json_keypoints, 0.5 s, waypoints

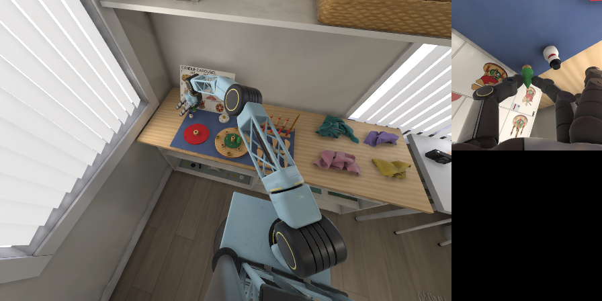R 794 695 67, 20 28 -94, -72 69 5, 14, tips 0 -18 175, 30 115 165, 0 19 177, -30 115 165. Base. Camera 6 222 899, 49 13 -86, 26 -96 0
{"arm": {"points": [769.5, 661.5, 179.9, 806.0, 683.2, 66.4, 781.7, 706.5, 68.1], "thumb": [0.0, -18.3, 175.3], "index": [30.3, 115.4, 164.7], "middle": [0.0, 18.7, 177.2], "ring": [-30.3, 115.4, 164.7]}, "base": [0.0, 0.0, 0.000]}

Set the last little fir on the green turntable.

{"arm": {"points": [727.6, 578.5, 214.9, 755.7, 608.7, 101.7, 739.7, 620.8, 102.8], "thumb": [0.0, -8.4, 171.6], "index": [30.3, 101.6, 173.6], "middle": [0.0, 3.5, 171.4], "ring": [-30.3, 101.6, 173.6]}, "base": [-0.1, 0.0, 0.000]}
